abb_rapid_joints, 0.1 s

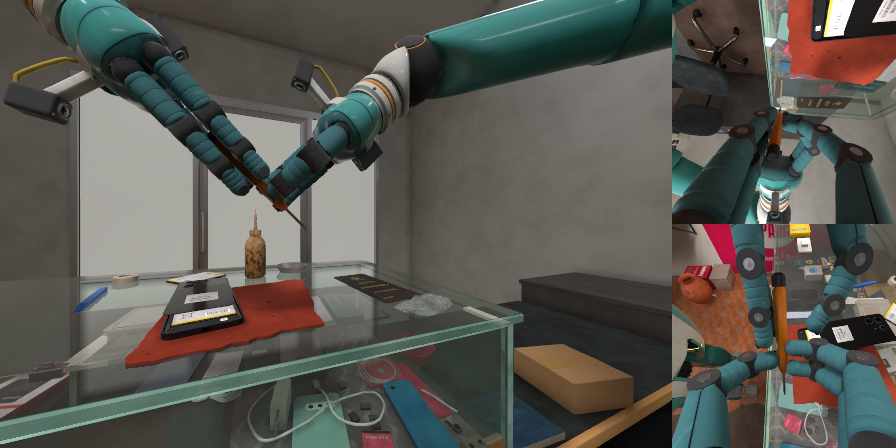R joints 115 75 -94 111 145 -46 41, 417 -56 137, 1 72 -69, 100 -1 0, 5, tips 0 -13 129, 12 10 130, -12 10 130. L joints 100 57 -65 101 -56 61 64, 424 -28 166, -4 -69 -72, 100 -3 -3, 27, tips 0 25 147, 12 -16 156, -12 -23 158. Torso joints 484. Base. Head -22 0. Camera 191 -34 113, 92 -38 0, -38 -92 0
T_ROB_R: MoveAbsJ [114.5,74.7,-94.4,111.4,144.8,-45.6,41.2], vmax, fine, tool0;
T_ROB_R: g_MoveTo 5.3;
T_ROB_R: Set_thumb [0.0,-12.7,129.1];
T_ROB_R: Set_index [11.5,9.8,130.4];
T_ROB_R: Set_middle [-11.5,9.7,130.4];
T_ROB_L: MoveAbsJ [100.1,56.7,-64.8,101.1,-55.5,60.6,63.9], vmax, fine, tool0;
T_ROB_L: g_MoveTo 26.6;
T_ROB_L: Set_thumb [0.0,24.6,146.9];
T_ROB_L: Set_index [11.5,-15.6,156.2];
T_ROB_L: Set_middle [-11.5,-22.6,157.7];
Set_torso [484.0];
Set_base [0.0,0.0,0.0];
Set_head [-22.4,0.0];

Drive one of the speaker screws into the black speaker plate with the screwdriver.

T_ROB_R: g_MoveTo 0.0;
T_ROB_R: Set_thumb [0.0,-4.9,124.8];
T_ROB_R: Set_index [11.5,2.0,125.8];
T_ROB_R: Set_middle [-11.5,3.5,126.7];
T_ROB_L: g_MoveTo 20.6;
T_ROB_L: Set_thumb [0.0,18.6,143.4];
T_ROB_L: Set_index [11.5,-15.8,156.2];
T_ROB_L: Set_middle [-11.5,-22.9,157.8];
